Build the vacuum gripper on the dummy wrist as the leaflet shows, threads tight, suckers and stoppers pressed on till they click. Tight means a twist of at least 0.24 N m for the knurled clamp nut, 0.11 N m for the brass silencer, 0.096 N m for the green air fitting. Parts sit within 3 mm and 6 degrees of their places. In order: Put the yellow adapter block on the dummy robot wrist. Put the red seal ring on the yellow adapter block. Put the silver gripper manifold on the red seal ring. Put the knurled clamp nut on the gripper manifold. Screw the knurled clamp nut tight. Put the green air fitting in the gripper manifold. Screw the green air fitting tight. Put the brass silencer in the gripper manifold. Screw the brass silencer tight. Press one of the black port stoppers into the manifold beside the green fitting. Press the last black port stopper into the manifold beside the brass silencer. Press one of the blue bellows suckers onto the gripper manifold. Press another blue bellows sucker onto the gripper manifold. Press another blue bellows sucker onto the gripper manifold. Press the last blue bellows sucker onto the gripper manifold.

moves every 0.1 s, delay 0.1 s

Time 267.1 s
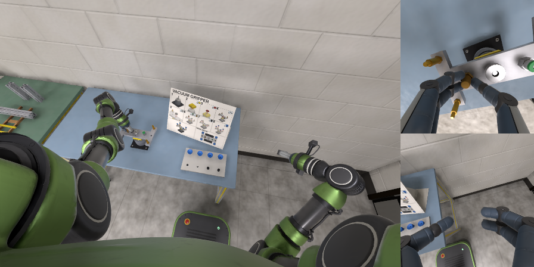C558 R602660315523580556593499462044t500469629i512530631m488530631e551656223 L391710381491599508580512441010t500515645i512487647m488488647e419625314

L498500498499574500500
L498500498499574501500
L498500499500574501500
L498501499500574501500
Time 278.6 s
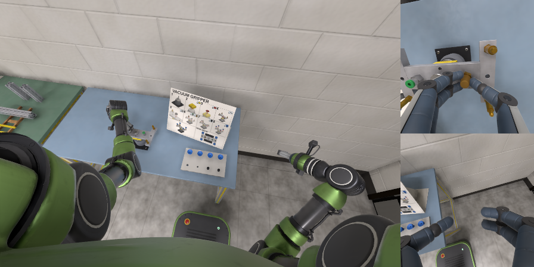C558 R602660315523580556593499462044t500469629i512530631m488530631e551656223 L390710381508600497408509537009t500512643i512485646m488486646e432643296

L500500497500504501500t500486493i500514494m500513494
hold
L500500497499503501500t500484493i500515494m500514494
L499500497499503500500
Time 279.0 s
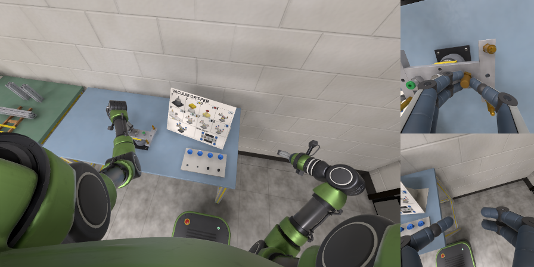C558 R602660315523580556593499462044t500469629i512530631m488530631e551656223 L390710381508600497409508540008t500511643i512485646m488487646e433643295

L499500497499504500500t500483492i500517493m500515493
L499500497500504500500
L500500497500504501500t500482491m500516493
L500500497500504501500i500519492m500517492
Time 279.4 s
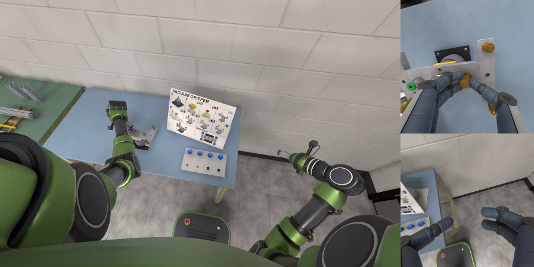C558 R602660314523580556593499462044t500469629i512530631m488530631e551656223 L390710381508600496410509543008t500511643i512485646m488487646e432643295

Lt500481490
L499500497500503500500
L499500497500504500500t500479489i500520491m500519491
hold
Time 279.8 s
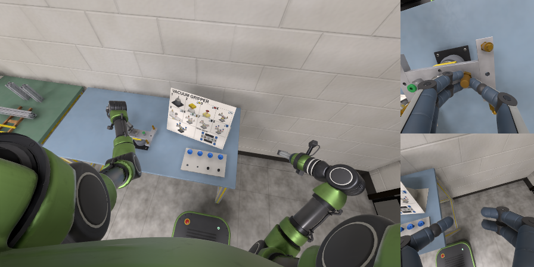C558 R602660314523580556593499462044t500469629i512530631m488530631e551656223 L390710382508600496412508546007t500511643i512485646m488487646e432643295

Lt500478488i500522490m500520490
hold
hold
L499500497500502501500
hold
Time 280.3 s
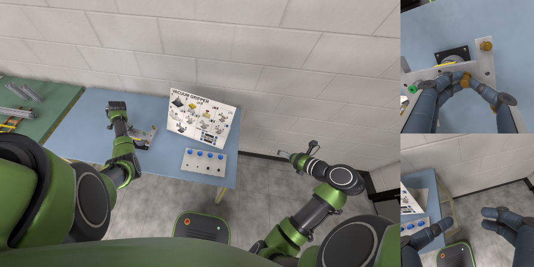C558 R602660314523580556593499462044t500469629i512530631m488530631e551656223 L390710382508600496413509548007t500510643i512485646m488487646e432644295

L499500497500503501500
L499500497499504500500
L499500497499504500500
L499500497500504500500
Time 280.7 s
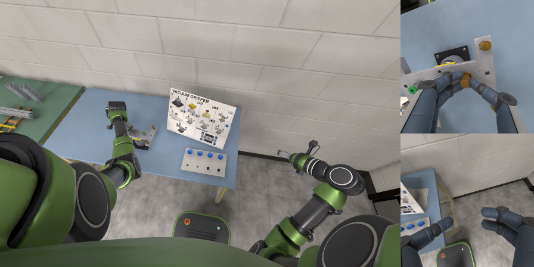C558 R602660314523580556593499462044t500469629i512530631m488530631e551656223 L390710382508600496414509550007t500510643i512485647m488487646e432644295

L500500497500504501500
L500500497500504501500
L500500497500504501500
hold
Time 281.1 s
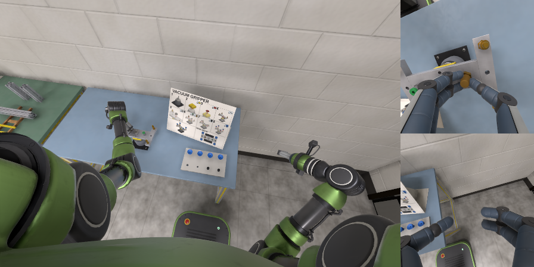C558 R602660314523580556593499462044t500469629i512530631m488530631e551656223 L390710382508600496416509554007t500510643i512485647m488487646e432644294

L499500497500503501500
L499500497500504501500
L499500497500504501500
L499500497500504500500
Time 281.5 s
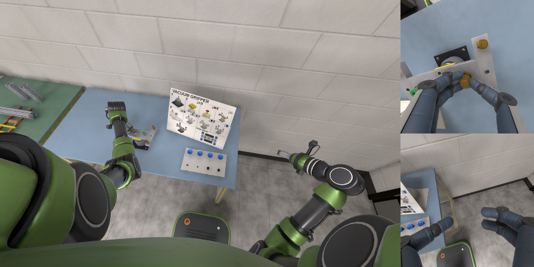C558 R602660314523580556593499462044t500469629i512530631m488530631e551656223 L390710382507600495418509556007t500510643i512485647m488487646e432644294

hold
hold
L499500497500501501500
hold
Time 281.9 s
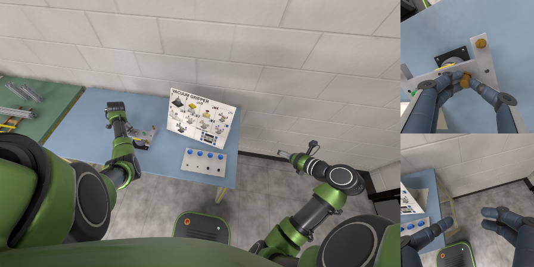C558 R602660314523580556593499462044t500469629i512530631m488530631e551656223 L390710382508600495419509559007t500510643i512485647m488487646e432644294

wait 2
L500500497500502501500
hold
L500500497500503501500
L499500497500504501500
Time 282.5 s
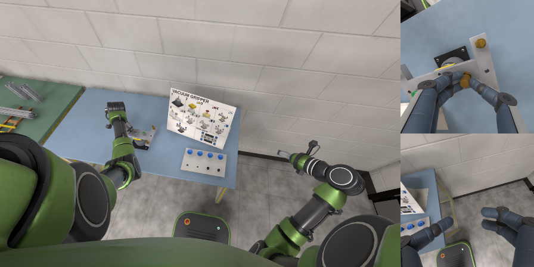C558 R602660314523580556593499462044t500469629i512530631m488530631e551656223 L390710382507600495420509559007t500510643i512485647m488487646e432644294

L499500497500504501500
L499500497500504500500
L499500497500504500500
L499500497500504501500
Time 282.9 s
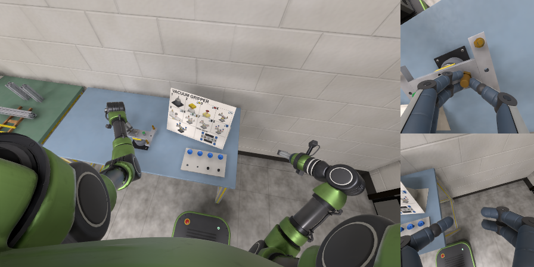C558 R602660314523580556593499462044t500469629i512530631m488530631e551656223 L390710382507600495422509562007t500510643i512484647m488487646e432644294

L499500497500504501500
L500500497500504501500
L499500497500505501500
hold
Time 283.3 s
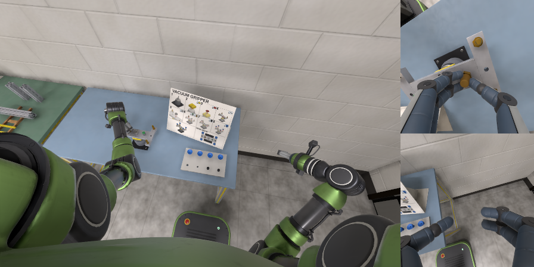C558 R602660314523580556593499462044t500469629i512530631m488530631e551656223 L390710382507600495424509564007t500510643i512484647m488487646e432644293

L499500497500505501500
hold
hold
hold
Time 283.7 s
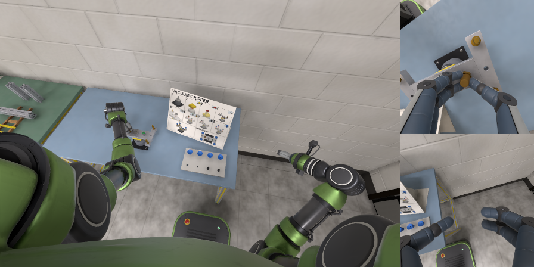C558 R602660314523580556593499462044t500469629i512530631m488530631e551656223 L390710382506600495426508567007t500510643i512484647m488488646e432644293

hold
Lt500483491i500518493m500515493
Lt500494498i500506498m500505498
Lt500501500i500499500m500499500
Lt500502500i500498500m500498500
L499501496499501500500t500503500i500497500m500496500
Lt500504500i500496500m500496500
L500500498i500497500m500496500
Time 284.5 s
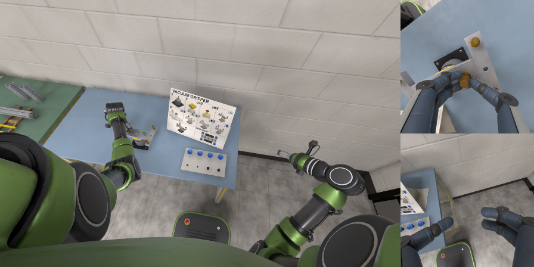C558 R602660314523580556593499462044t500469629i512530631m488530631e551656223 L390710382506600494427508568012t500513643i512482647m488485646e432645293

Lt500503500
hold
Lt500501500
Lt500499500
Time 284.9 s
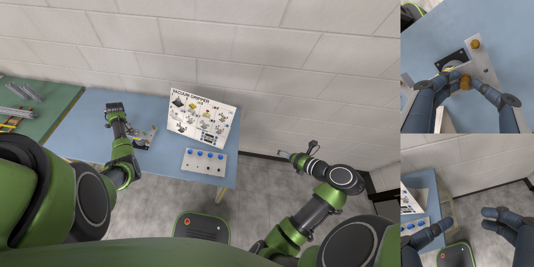C558 R602660315523580556593499462044t500469629i512530631m488530631e551656223 L390710382506600494427509568018t500516643i512479647m488482646e432644293

Lt500502501m500499500
Lt500503502m500498500
Lt500504502
Lt500504501
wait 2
L501487499
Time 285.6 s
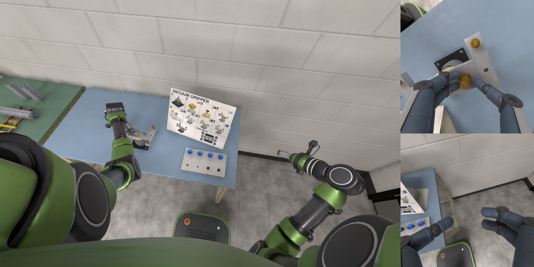C558 R602660315523580556593499462044t500469629i512530631m488530631e551656223 L390710382506600494427509568024t500521645i512479647m488480646e432644293

L502476498502501501500i500501500
L509470498507503503500
L518472496513506506500
L528478495518508508500
